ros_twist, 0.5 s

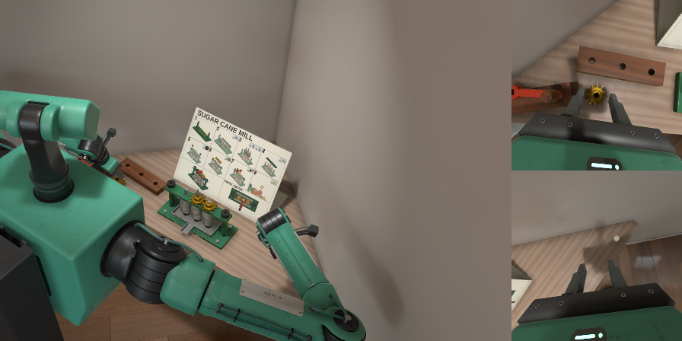R 488 -401 173, 29 -30 -91, -72 -69 0, 41. L 525 343 58, 41 -2 -91, -6 -100 -1, 48. Base. Camera -395 -699 1443, 63 33 -71, 54 -84 8

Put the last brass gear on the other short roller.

right_twist: {linear: {x: 0.000, y: 0.000, z: 0.000}, angular: {x: 0.00, y: 0.00, z: 0.00}}
right_gripper: {position: 0.041}
left_twist: {linear: {x: 0.000, y: -0.002, z: -0.059}, angular: {x: -0.01, y: 0.02, z: -0.02}}
left_gripper: {position: 0.048}
cmd_vel: {linear: {x: 0.000, y: 0.000}, angular: {z: 0.000}}
